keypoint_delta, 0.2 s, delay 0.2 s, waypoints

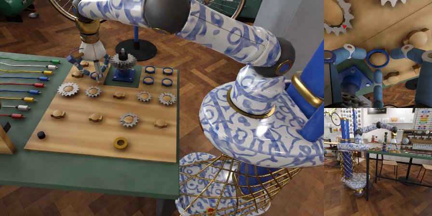R -211 525 678, 0 100 0, -45 0 89, 48, tips 0 -32 133, 28 16 133, -28 16 133. Base. Camera 1401, 5 71 70, 100 -8 0

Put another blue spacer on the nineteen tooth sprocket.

R500500500494500512506500488t500506498i491495498m509495498 B500500500
